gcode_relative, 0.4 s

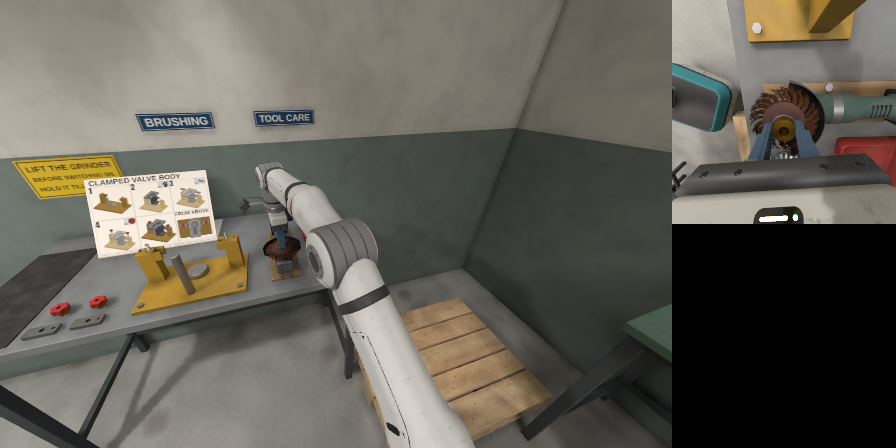R 592 427 930, 0 -1 -100, 88 48 0, 31. Base. Camera 12 162 1367, 85 12 -52, 14 -99 0

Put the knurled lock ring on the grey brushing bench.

G91 G1 X0.1 Y0.1 Z3.4 A0.4 B0.2 C47.1 S0.0
